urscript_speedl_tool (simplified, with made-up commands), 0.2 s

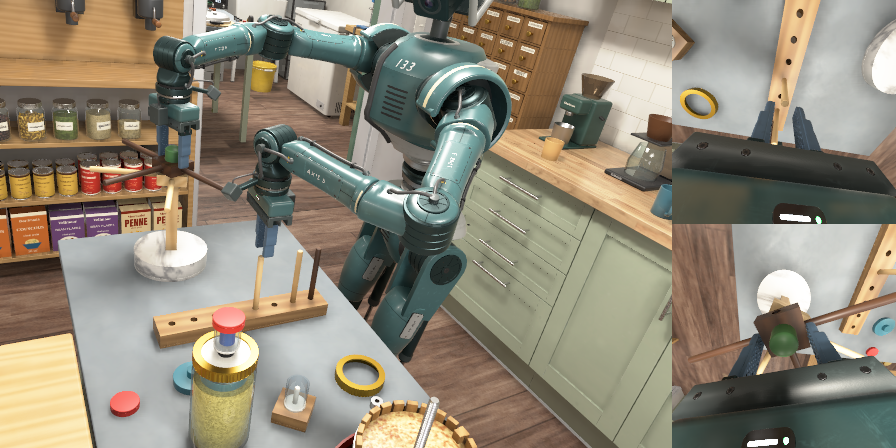R -272 454 1076, 1 100 1, 76 0 -66, 61. L -52 540 908, 0 100 1, -47 -1 88, 27. Base. Camera 1518, 7 46 89, 99 -16 0

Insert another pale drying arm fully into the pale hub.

right: speedl(in_tool([0.000, 0.000, 0.000, 0.00, 0.00, 0.00]), a=5)
right: rq_move(141)
left: speedl(in_tool([0.000, 0.000, 0.000, 0.00, 0.00, 0.00]), a=5)
left: rq_move(193)
set_base([0.000, 0.000, 0.00])
